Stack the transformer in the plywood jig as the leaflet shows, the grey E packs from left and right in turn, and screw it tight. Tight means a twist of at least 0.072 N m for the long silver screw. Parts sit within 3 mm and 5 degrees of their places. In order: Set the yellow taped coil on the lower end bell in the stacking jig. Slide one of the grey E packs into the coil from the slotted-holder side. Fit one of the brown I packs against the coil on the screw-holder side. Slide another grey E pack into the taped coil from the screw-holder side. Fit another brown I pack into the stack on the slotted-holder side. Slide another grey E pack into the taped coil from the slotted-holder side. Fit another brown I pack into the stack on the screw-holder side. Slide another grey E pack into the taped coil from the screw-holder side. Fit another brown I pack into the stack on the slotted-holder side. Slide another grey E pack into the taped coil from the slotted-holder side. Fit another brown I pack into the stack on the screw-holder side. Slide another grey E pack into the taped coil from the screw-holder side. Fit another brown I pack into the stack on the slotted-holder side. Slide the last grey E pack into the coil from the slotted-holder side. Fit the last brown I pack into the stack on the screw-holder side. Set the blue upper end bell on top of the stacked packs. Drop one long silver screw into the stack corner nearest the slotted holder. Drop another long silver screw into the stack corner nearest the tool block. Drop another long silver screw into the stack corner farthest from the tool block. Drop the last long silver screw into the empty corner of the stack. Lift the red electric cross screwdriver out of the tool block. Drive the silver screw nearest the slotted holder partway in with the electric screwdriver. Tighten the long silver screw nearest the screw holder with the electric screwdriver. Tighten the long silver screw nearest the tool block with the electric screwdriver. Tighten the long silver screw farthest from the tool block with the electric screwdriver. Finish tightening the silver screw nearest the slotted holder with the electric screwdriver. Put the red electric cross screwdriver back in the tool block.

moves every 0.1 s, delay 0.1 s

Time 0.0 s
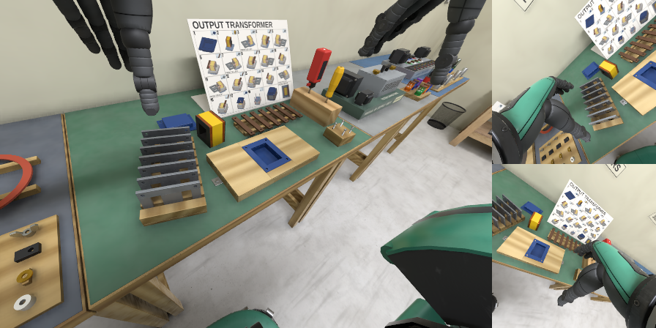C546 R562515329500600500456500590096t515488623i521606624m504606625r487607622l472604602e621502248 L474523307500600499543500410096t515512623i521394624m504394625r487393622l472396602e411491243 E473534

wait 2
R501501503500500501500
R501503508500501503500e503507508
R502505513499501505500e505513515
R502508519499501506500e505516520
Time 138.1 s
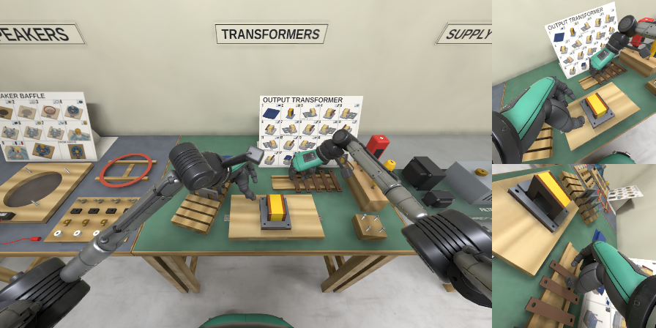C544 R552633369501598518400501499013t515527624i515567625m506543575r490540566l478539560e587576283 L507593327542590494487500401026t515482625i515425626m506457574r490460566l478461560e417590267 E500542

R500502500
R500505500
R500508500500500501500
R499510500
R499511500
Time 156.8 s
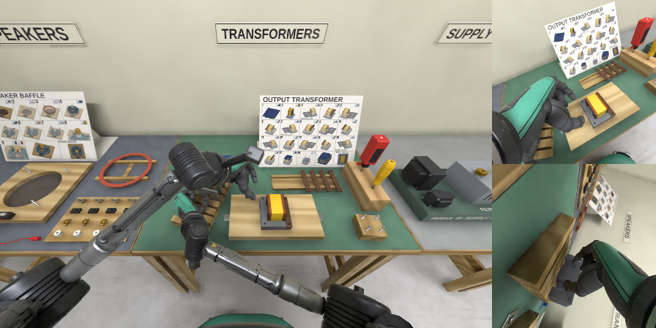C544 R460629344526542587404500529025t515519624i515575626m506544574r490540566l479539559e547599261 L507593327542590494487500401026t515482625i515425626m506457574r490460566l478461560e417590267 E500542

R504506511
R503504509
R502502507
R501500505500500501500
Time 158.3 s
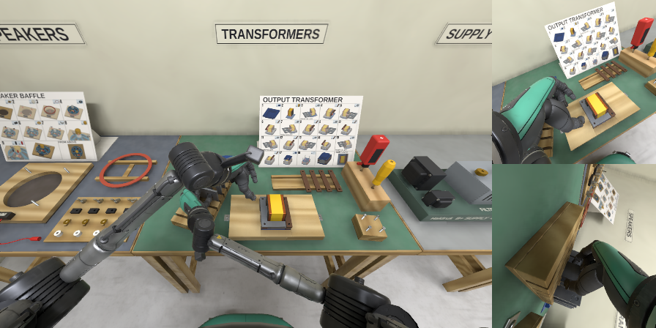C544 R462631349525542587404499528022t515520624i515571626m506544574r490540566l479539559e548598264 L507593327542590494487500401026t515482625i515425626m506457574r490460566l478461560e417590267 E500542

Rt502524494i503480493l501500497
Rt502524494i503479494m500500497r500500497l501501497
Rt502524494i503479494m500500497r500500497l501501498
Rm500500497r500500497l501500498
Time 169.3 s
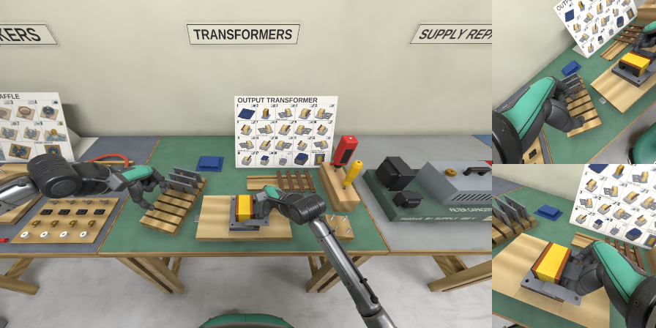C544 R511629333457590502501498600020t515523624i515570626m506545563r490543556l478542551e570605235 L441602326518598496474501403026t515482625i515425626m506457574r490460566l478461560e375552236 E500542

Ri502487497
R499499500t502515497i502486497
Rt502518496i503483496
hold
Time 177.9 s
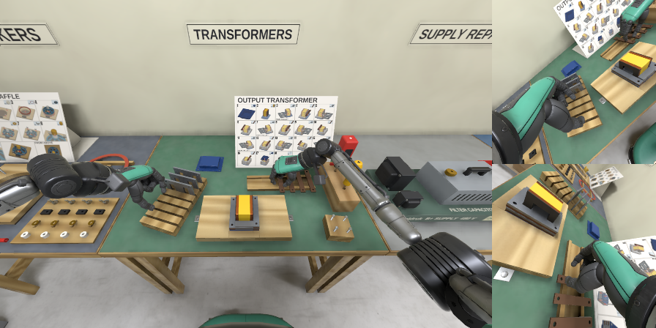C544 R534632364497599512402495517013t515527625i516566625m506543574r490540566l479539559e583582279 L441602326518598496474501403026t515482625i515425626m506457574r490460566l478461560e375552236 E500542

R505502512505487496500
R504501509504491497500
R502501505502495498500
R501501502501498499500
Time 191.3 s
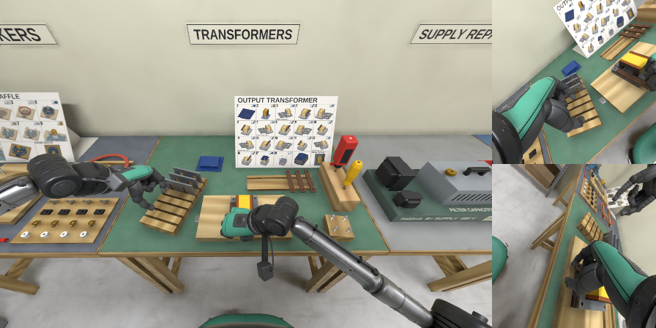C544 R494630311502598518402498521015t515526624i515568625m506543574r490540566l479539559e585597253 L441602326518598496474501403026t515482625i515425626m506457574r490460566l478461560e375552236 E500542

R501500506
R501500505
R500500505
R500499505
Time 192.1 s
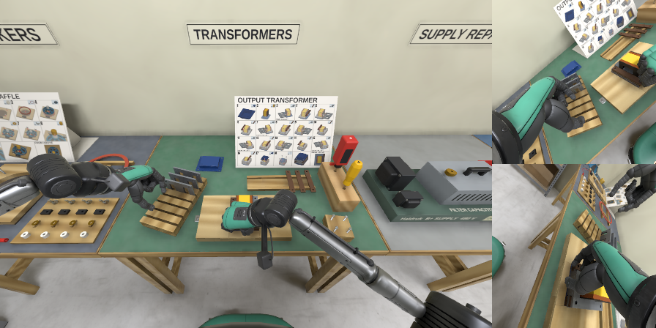C544 R495630315502598518402498521015t515526624i515568625m506543574r490540566l479539559e584596256 L441602326518598496474501403026t515482625i515425626m506457574r490460566l478461560e375552236 E500542

hold
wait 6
R500500501
hold
R500500502
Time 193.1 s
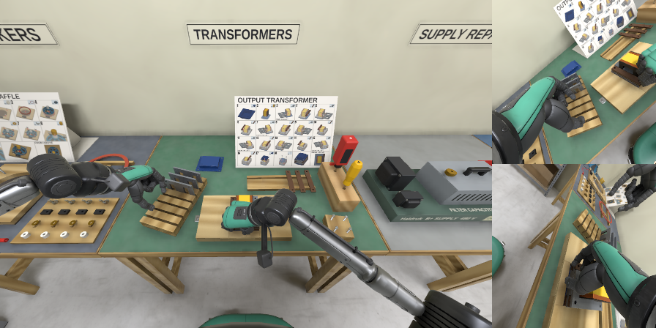C544 R495630315502598518402498521015t515526624i515568625m506543574r490540566l479539559e584596256 L441602326518598496474501403026t515482625i515425626m506457574r490460566l478461560e375552236 E500542

hold
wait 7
R500499499t500494500i500506500
R500498498t500493500i500507500
R501494495
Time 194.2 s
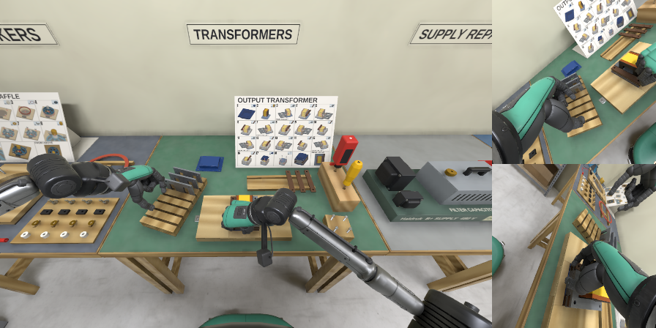C544 R494630315502598518402498521019t515523624i515571625m506543574r490540566l479539559e584596256 L441602326518598496474501403026t515482625i515425626m506457574r490460566l478461560e375552236 E500542

R501489493
R500485492
R500483492
R500485494
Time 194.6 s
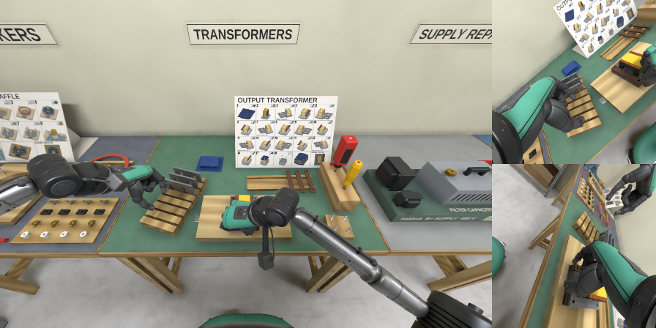C544 R495625312502598518402498521025t515519624i515575625m506543574r490540566l479539559e585596256 L441602326518598496474501403026t515482625i515425626m506457574r490460566l478461560e375552236 E500542

R500490497
R500495499
hold
hold
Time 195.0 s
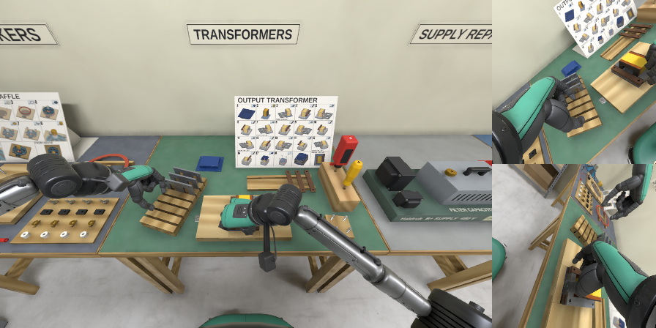C544 R495621311502598518402498521025t515519624i515575625m506543574r490540566l479539559e585596256 L441602326518598496474501403026t515482625i515425626m506457574r490460566l478461560e375552236 E500542

hold
B502503500
B507512500
B514525500
R496501502499500499500 B521538501
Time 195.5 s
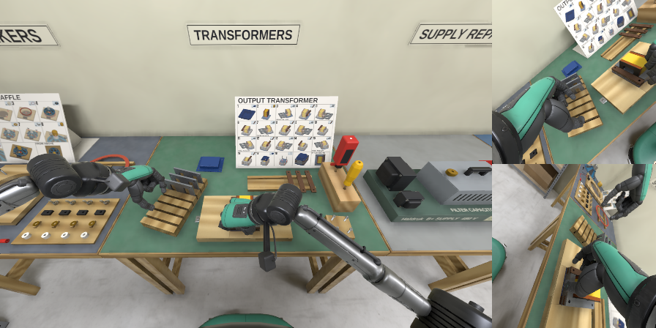C544 R494621312501598518402498521025t515519624i515575625m506543574r490540566l479539559e581596258 L440601326517598496474501403026t515482625i515425626m506457574r490460566l478461560e372552238 E500542

B526547501
B529551501
B529550500
B526545500
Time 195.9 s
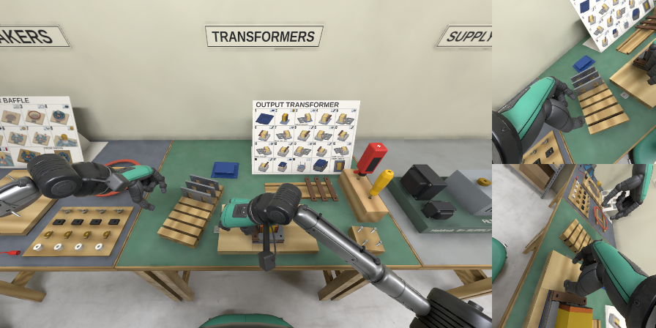C544 R495621311503598517402499521025t515519624i515575625m506543574r490540566l479539559e583596258 L441602326518598496474501403026t515482625i515425626m506457574r490460566l478461560e374552237 E500542

B521537500
B514526501
B507513501
hold
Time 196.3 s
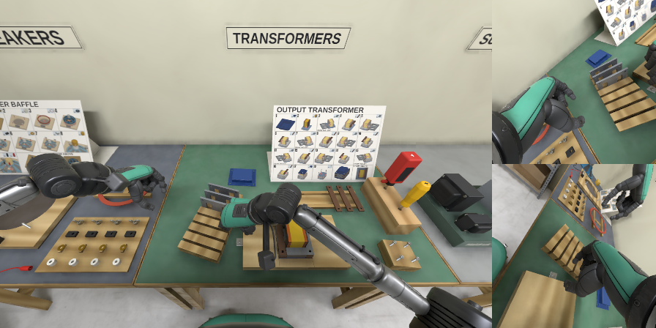C544 R495621311503598517402499521025t515519624i515575625m506543574r490540566l479539559e586596256 L441602326518598496474501403026t515482625i515425626m506457574r490460566l478461560e377552235 E500542

hold
hold
hold
hold
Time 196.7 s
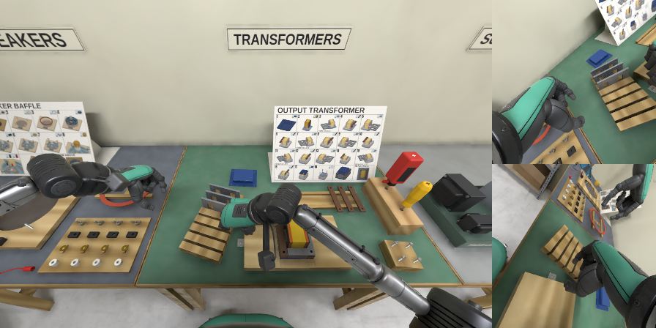C544 R494621311502598518402499521025t515519624i515575625m506543574r490540566l479539559e584596257 L441602326518598496474501403026t515482625i515425626m506457574r490460566l478461560e374552236 E500542

hold
hold
hold
hold
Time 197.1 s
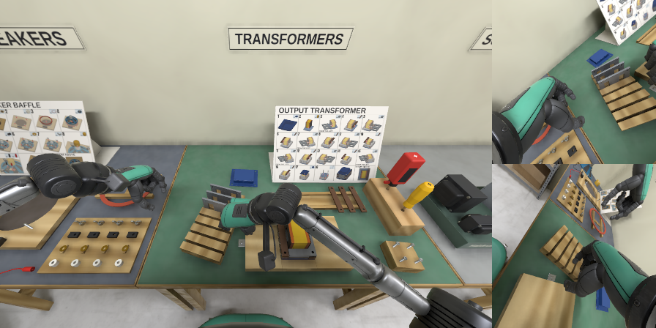C544 R495621311503598517402499521025t515519624i515575625m506543574r490540566l479539559e585596256 L441602326518598496474501403026t515482625i515425626m506457574r490460566l478461560e376552236 E500542

R499500501502500500500
R496501502504500499500
R493502503508501498500
R491502505512501497500
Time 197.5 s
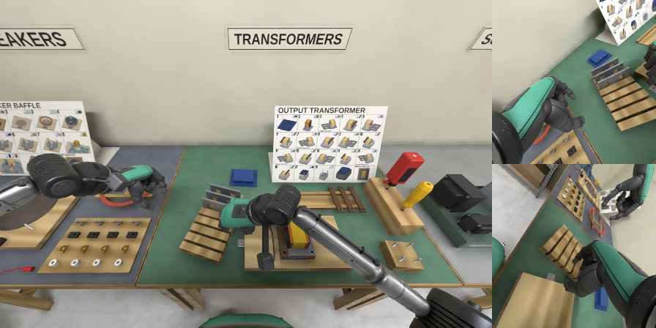C544 R494622312504598522402499521025t515519624i515575625m506543574r490540566l479539559e584596256 L441602326518598496474501403026t515482625i515425626m506457574r490460566l478461560e375552236 E500542

R489504507515502496500
R487505509517502495500
R486505509518502495500
R486505509518502495500
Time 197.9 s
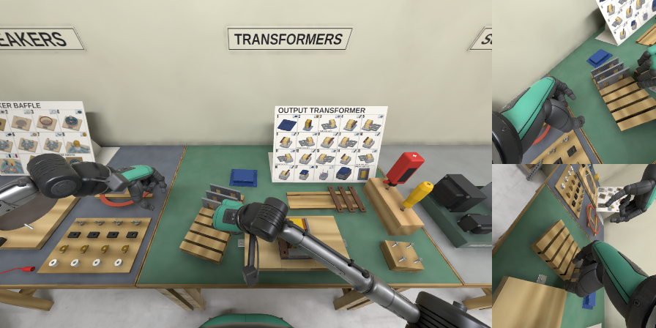C544 R489623316510590543403500523025t515519624i515575625m506543574r490540566l479539559e579598255 L441602326518598496474501403026t515482625i515425626m506457574r490460566l478461560e375552236 E500542

R486505508518502495500
R487505509518501495500
R487505509518501496500
R487506509519502496500
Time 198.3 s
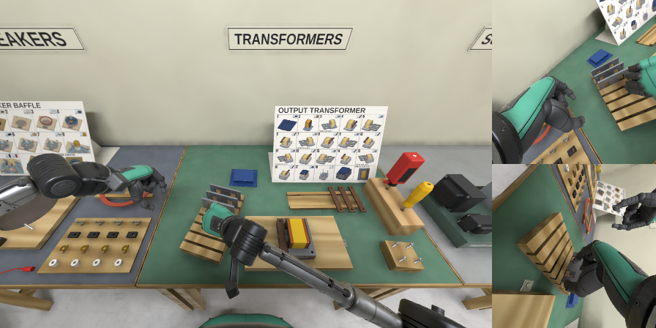C544 R483625321518575564403501526025t515519624i515575625m506543574r490540566l479539559e574601253 L441602326518598496474501403026t515482625i515425626m506457574r490460566l478461560e375552236 E500542

R487506509519502495500
R486506509518501495500
R487505509516501496500
R490504507514501496500
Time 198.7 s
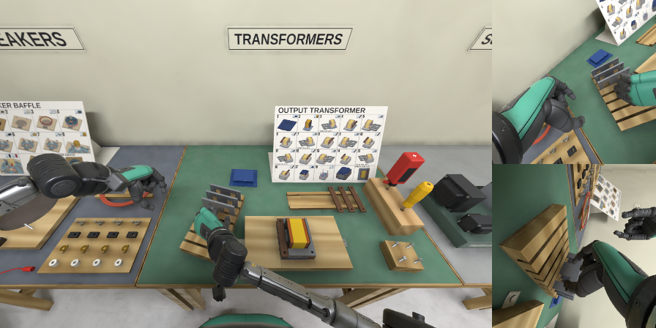C544 R477627325524554581404500528025t515519624i515575625m506543574r490540566l479539559e567603250 L441602326518598496474501403026t515482625i515425626m506457574r490460566l478461560e375552236 E500542

R493503505510501497500
R496502503506500499500
hold
R500500500501500500500
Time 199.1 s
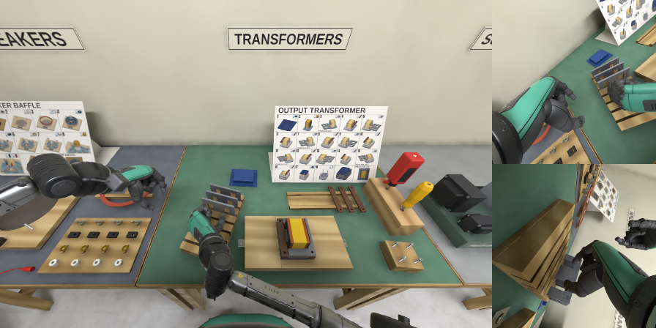C544 R475627327526542587404499529025t515519624i515575625m506543574r490540566l479539559e564603250 L441602326518598496474501403026t515482625i515425626m506457574r490460566l478461560e375552236 E500542

hold
hold
hold
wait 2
R501501502
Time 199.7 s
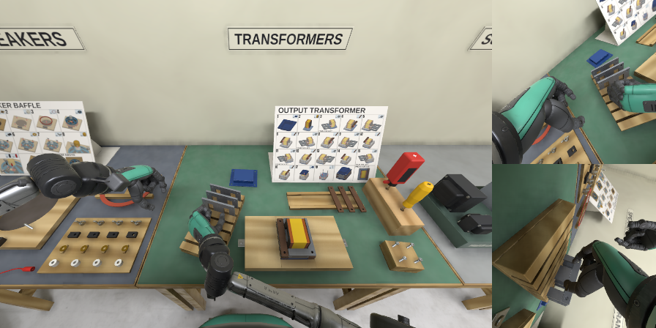C544 R475627327526542587404499529025t515519624i515575625m506543574r490540566l479539559e564603250 L441602326518598496474501403026t515482625i515425626m506457574r490460566l478461560e375552236 E500542

R502502504
R503504506
R503506508
R504507510500499500500
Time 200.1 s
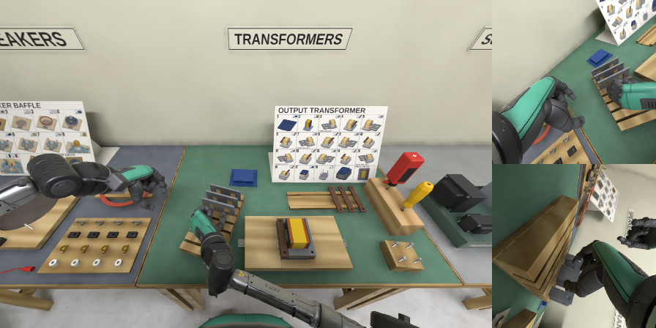C544 R476629330526542587404499529025t515519624i515575625m506543574r490540566l479539559e565603251 L441602326518598496474501403026t515482625i515425626m506457574r490460566l478461560e375552236 E500542

R504506511
R503503509
R503501507
R502500505
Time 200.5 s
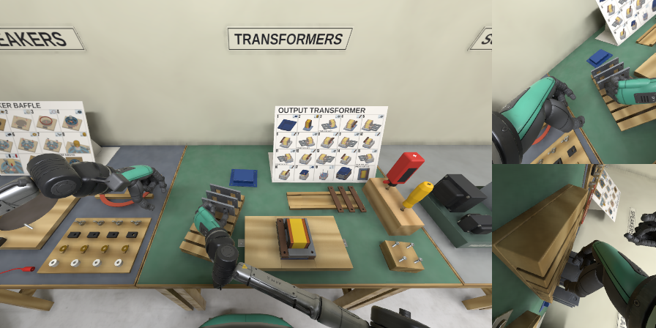C544 R477631333525542587404499528025t515519624i515575625m506543574r490540566l479539559e565602252 L441602326518598496474501403026t515482625i515425626m506457574r490460566l478461560e375552236 E500542

hold
hold
R500500500
Rt500499501
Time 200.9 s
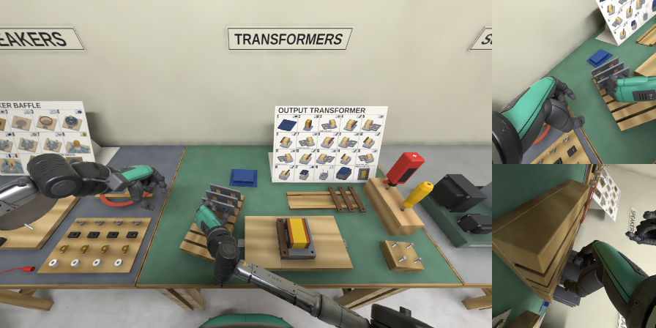C544 R477631334525542587404499528025t515519624i515575625m506543574r490540566l479539559e565602253 L441602326518598496474501403026t515482625i515425626m506457574r490460566l478461560e375552236 E500542

hold
Rt500503500i500497500
Rt500506500i500495500
hold
Rt500499500i500495500
Rt500505499
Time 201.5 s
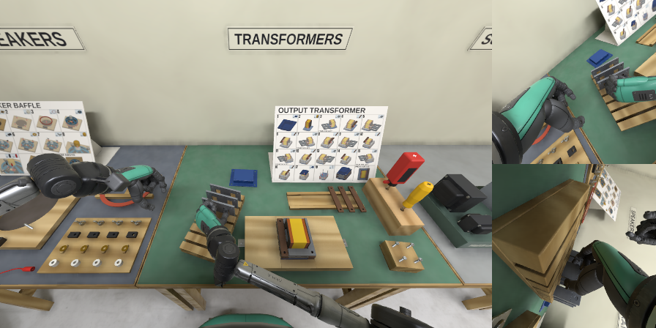C544 R477631334525542587404499528022t515521625i515572626m506543574r490540566l479539559e565602253 L441602326518598496474501403026t515482625i515425626m506457574r490460566l478461560e375552236 E500542

Rt501514497i502486497m500500497r500500498l500500498
Rt502523494i503479494r500500497l501500497
Rt502524493i503478493m500500497
Rt502524493i503477493m500500497r500500497l501501497
Rm500500497r500500497
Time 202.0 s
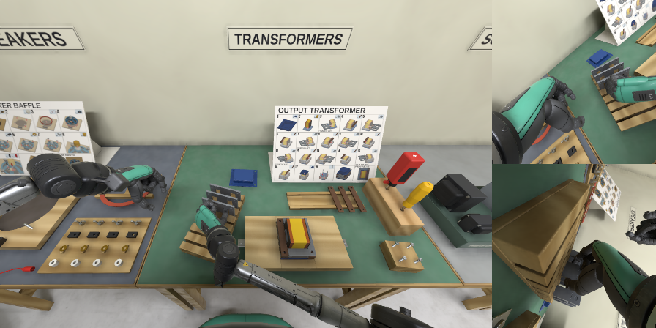C544 R477631334525542587404499528019t515523624i515570625m506543571r490540563l479539556e565602253 L441602326518598496474501403026t515482625i515425626m506457574r490460566l478461560e375552236 E500542

Rm500500497l500500498
Rm500500497r500500497l500500498
hold
Rt502523494i503478493m500500497r500501497l500501498
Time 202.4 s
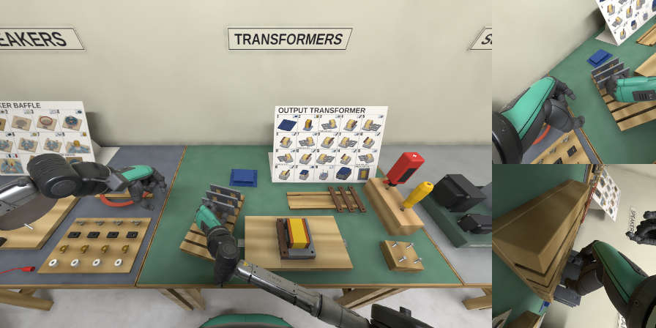C544 R477631334525542587404499528019t515523624i515570625m506544567r491540560l479540554e565602253 L441602326518598496474501403026t515482625i515425626m506457574r490460566l478461560e375552236 E500542

R500498500t502521494i503479494m500500497l500501498
R500495500t502520495i503480495
R500490500t501519495i502481495m500501498r499501499l500501499
R500484500i502482495
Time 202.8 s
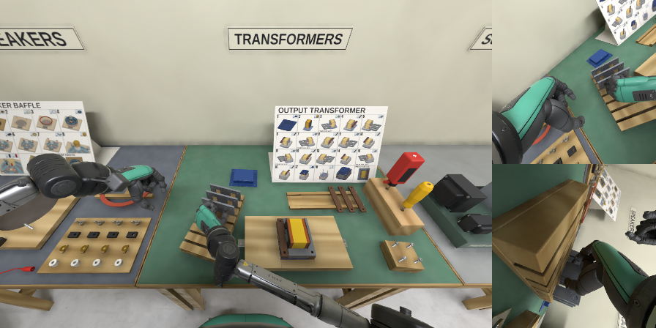C544 R477630334525542587404500528019t516523624i516570626m506544564r491541557l479541552e566602253 L441602326518598496474501403026t515482625i515425626m506457574r490460566l478461560e375552236 E500542

R500480499499499500500t500518496m500501499r499501499
R501477499499499499500i502483496r500501499
R504478499497497497500r500502499
R508482498494494496500
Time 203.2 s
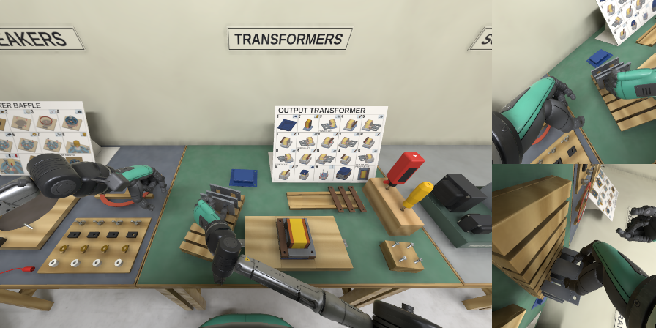C544 R478622334524543587404501527020t516523624i515570626m506545563r490542556l478542551e567601255 L441602326518598496474501403026t515482625i515425626m506457574r490460566l478461560e375552236 E500542

R511488497491491494500t499516496i502484496
R512491496490488492500t499515496
R513493495489487491500t499514497i502485496
R514494495488488491500
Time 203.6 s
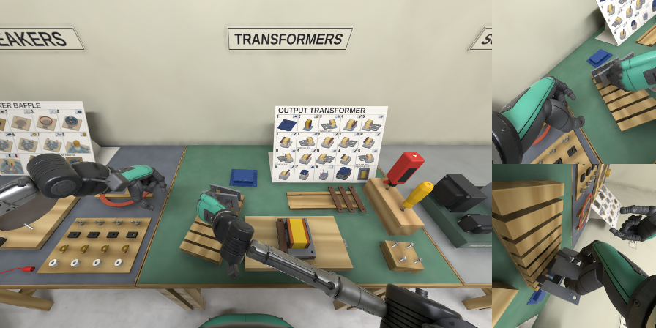C544 R482617332516552584402513511020t516523624i515571626m506545563r490543556l478542551e576596263 L441602326518598496474501403026t515482625i515425626m506457574r490460566l478461560e375552236 E500542

R513493495488488491500
R513493495488488491500t499516496i502484496
R513493495488488491500t499517496i502483496e514479522
R513492495488488491500e511479522
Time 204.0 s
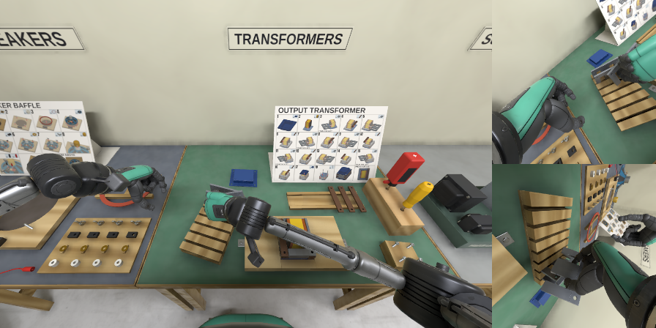C544 R487616330510564576404527490020t515523624i515570625m506545563r490543556l478542551e583589271 L441602326518598496474501403026t515482625i515425626m506457574r490460566l478461560e375552236 E500542

R513492495488488490500t500518496e507482519
R512493495487488490500t500517496
R512492495487488490500
R512492495488489490500t500515497i502484496
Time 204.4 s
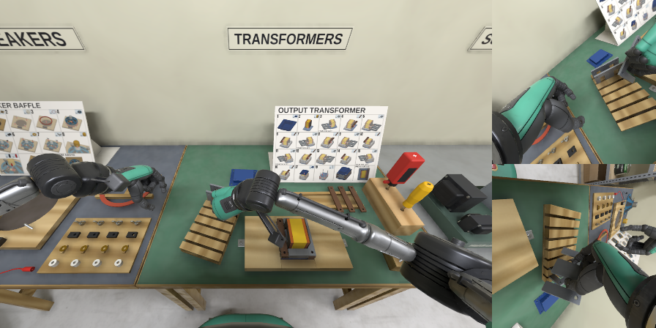C544 R493613327507575566413536468019t515523624i515571626m506545563r490543556l478542551e585581279 L441602326518598496474501403026t515482625i515425626m506457574r490460566l478461560e375552236 E500542

R512493495488489490500
R511494495488489490500t501514497i502485496
R511494495488489490500
R511495494488489490500t501513497i502486497
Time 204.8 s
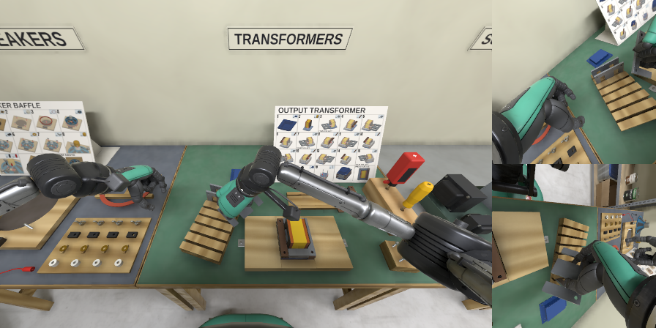C544 R498611325508584554426541447020t515523625i515571626m506545563r490543556l478542551e584576284 L441602326518598496474501403026t515482625i515425626m506457574r490460566l478461560e375552236 E500542

R511496494487489490500
R511497494487489490500t501514496i502485496
R511498494488489490500t501514497
R510500494488489490500
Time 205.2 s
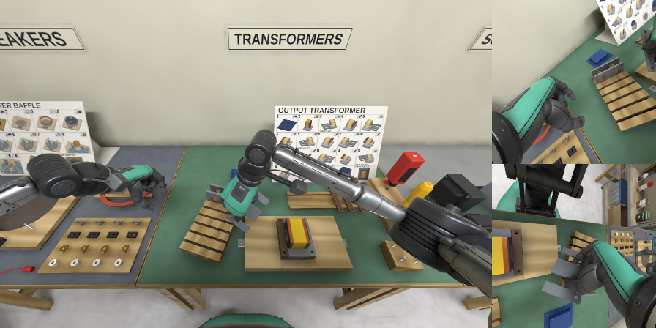C544 R503610322513591539442539428019t515523624i515571626m506545563r490543556l478542551e580573289 L441602326518598496474501403026t515482625i515425626m506457574r490460566l478461560e375552236 E500542

R510501494488488490500t501518496i502481495e490491510
R510502493488488491500t501520495i502479494e493484513
R510504494488489491500t502520495e494479514
R510505494487489491500e492478514
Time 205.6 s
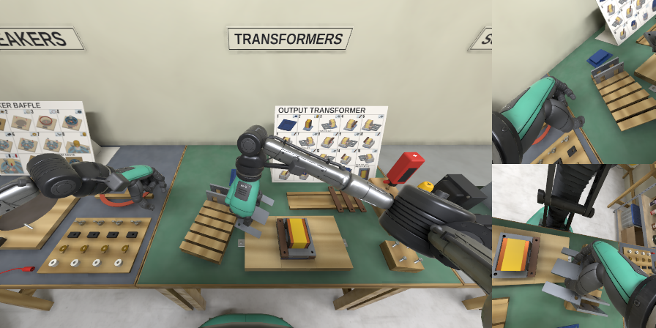C544 R508612318520594526462532413019t514523624i515571625m506545563r490543556l478542551e577566294 L441602326518598496474501403026t515482625i515425626m506457574r490460566l478461560e375552236 E500542

R510507494487489491500t502519495i503481495e490480513
R511510494488489491500e488482512
R510512494488489491500t502518495i503482495e486484510
R510513494488489491500e483486509
